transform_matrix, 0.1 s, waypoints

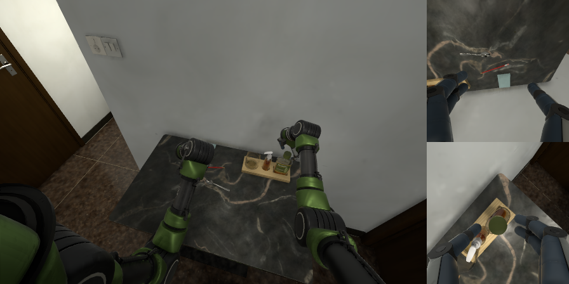R 787 -170 186, 18 -22 -96, -68 -73 4, 57, tips 0 -37 146, 12 36 147, -12 36 147. L 563 239 241, 37 1 -93, 20 97 10, 103, tips 0 61 145, 12 -59 147, -12 -59 147. Base. Camera 113 22 884, 66 19 -72, 27 -96 0
right matrix: 0.706 -0.685 0.179 0.787 -0.651 -0.728 -0.217 -0.170 0.279 0.037 -0.960 0.186; gripper: 0.057; thumb: 0.000 -0.037 0.146; index: 0.012 0.036 0.147; middle: -0.012 0.036 0.147
left matrix: -0.905 0.202 0.373 0.563 0.224 0.975 0.014 0.239 -0.361 0.096 -0.928 0.241; gripper: 0.103; thumb: 0.000 0.061 0.145; index: 0.012 -0.059 0.147; middle: -0.012 -0.059 0.147
base: 0.000 0.000 0.000

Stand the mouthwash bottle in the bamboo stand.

right matrix: 0.703 -0.690 0.168 0.770 -0.655 -0.722 -0.223 -0.175 0.276 0.047 -0.960 0.207; middle: -0.012 0.037 0.147
left matrix: -0.905 0.202 0.374 0.563 0.224 0.975 0.014 0.240 -0.361 0.096 -0.927 0.240; middle: -0.012 -0.060 0.147
